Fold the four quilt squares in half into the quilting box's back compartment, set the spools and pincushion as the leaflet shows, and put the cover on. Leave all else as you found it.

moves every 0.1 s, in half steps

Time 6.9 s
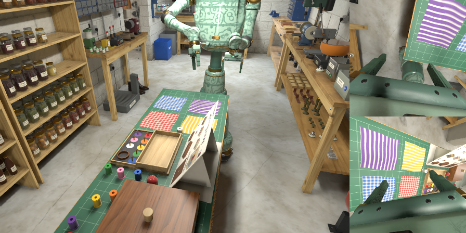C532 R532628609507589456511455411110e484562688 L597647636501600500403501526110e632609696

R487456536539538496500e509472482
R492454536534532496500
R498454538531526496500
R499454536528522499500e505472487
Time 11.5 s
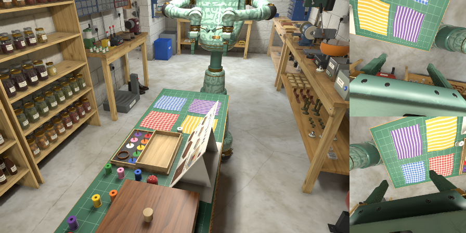C532 R530608625500600500474500403110e486550683 L578608613500600500525500597110e645550640

R502514501e500516500 L502516501e501514498
R501524503e498526499 L500526500e499524497
R499532502e498532499 L500532500e499532497
R500540500e498538499 L499538502e499538497
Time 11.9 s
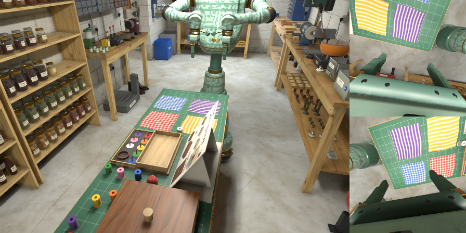C532 R530614625500600500474500403110e486555683 L578614613500600500525500597110e645555640

R500546500e499542497 L499546502e501544498
R502554501e499550497 L500554500e501550498
R500552500e498548499 L502552501e501548498
R500546500e498544499 L502544501e501544498
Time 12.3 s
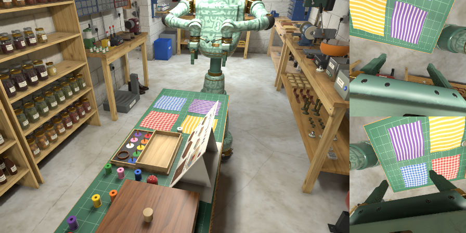C532 R530625625500600500474500403110e485565682 L578625613500600500525500597110e645565640

R499536502e496538498 L499536502e500538496
R501540503e496542498 L499542502e500542496
R501544503e497544496 L502544501e500544496
R500542500e497542496 L502542501e502542496
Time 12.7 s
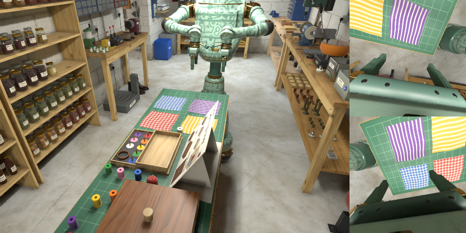C532 R530634625500600500474500403110e485573682 L578634613500600500525500597110e645573639

R500538500e497538496 L500538500e500538496
R502538501e497540496 L500538500e500538496
R501538503e497540496 L502538501e501540494
R499538502e496540495 L502540501e501540494
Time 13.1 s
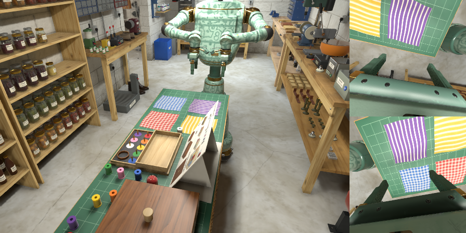C532 R530642625500600500474500403110e484582681 L578642613500600500525500597110e646582638

R500542500e496542495 L500542500e501542494
R500544500e496542495 L499542502e501542494
R499542502e496540495 L499540502e501542494
R499538502e496540495 L501540503e501540494
